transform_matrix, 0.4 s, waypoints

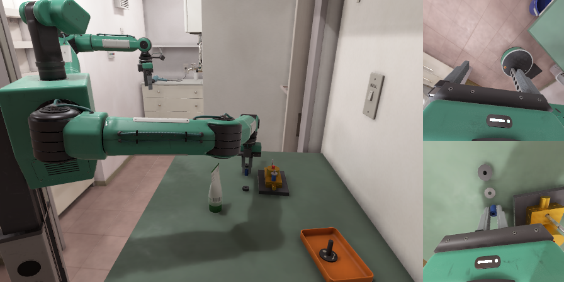R 705 -63 1029, 0 -1 -100, 86 -51 0, 15. L 418 525 1319, 0 0 -100, 0 -100 0, 110. Base. Camera 189 -931 1546, 35 86 -36, 92 -38 -1
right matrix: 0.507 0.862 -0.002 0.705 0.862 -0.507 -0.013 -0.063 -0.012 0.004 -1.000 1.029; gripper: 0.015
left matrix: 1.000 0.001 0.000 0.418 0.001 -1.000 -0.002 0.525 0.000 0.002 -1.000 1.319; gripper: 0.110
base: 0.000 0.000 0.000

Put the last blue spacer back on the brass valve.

right matrix: 0.507 0.862 -0.003 0.705 0.862 -0.507 -0.013 -0.063 -0.013 0.004 -1.000 1.045; gripper: 0.010
left matrix: 1.000 0.001 0.001 0.418 0.001 -1.000 -0.001 0.525 0.001 0.001 -1.000 1.319
